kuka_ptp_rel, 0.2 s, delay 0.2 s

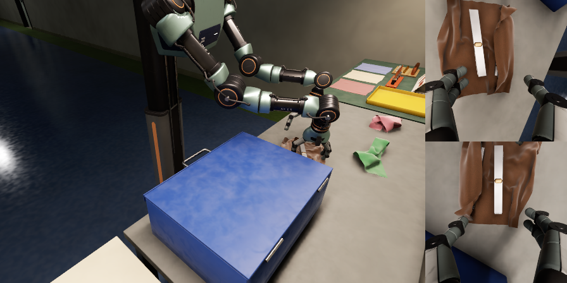R joints 34 -10 56 9 -93 -7, 571 -84 898, -7 29 -96, 97 23 -1, 99, tips 0 -58 145, 12 58 146, -12 57 147. L joints 31 -10 59 12 -101 10, 528 70 904, -21 -33 -92, -97 -1 23, 99, tips 0 59 146, 12 -58 147, -12 -57 147. Torso joints 849. Base. Camera 498 -963 1458, -29 79 -54, 94 35 0

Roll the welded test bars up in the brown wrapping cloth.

R: PTP_REL {A1 0.92, A2 -0.07, A3 -2.01, A4 0.81, A5 -1.03, A6 1.17}
R: GRIP(100.1)
L: PTP_REL {A1 0.07, A2 -0.12, A3 -0.48, A4 0.31, A5 -0.04, A6 0.54}
L: GRIP(99.7)
